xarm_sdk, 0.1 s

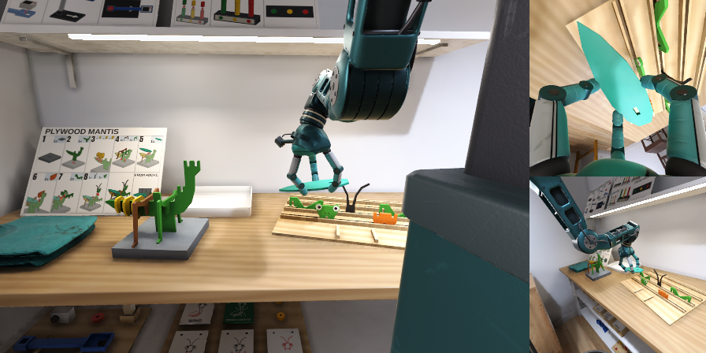R 459 -70 894, 6 -21 -98, 19 -96 22, 65, tips 0 -37 151, 39 23 152, -34 20 151. Base. Camera -142 180 1073, 95 -18 -24, -19 -98 0
arm.set_servo_cartesian([459.5, -69.9, 893.7, 167.3, -0.7, 11.6])
arm.set_gripper_position(372)
arm.move_thumb(0.0, -37.1, 150.8)
arm.move_index(39.3, 22.7, 152.3)
arm.move_middle(-34.2, 19.7, 151.2)
base.move(0.0, 0.0, 0.0)

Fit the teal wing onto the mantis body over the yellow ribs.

arm.set_servo_cartesian([474.4, -19.2, 915.8, 165.1, -2.0, 13.2])
arm.set_gripper_position(287)
arm.move_thumb(1.0, -29.0, 148.8)
arm.move_index(17.3, 6.7, 145.3)
arm.move_middle(-20.2, 18.7, 148.2)
base.move(0.1, 0.0, 0.0)
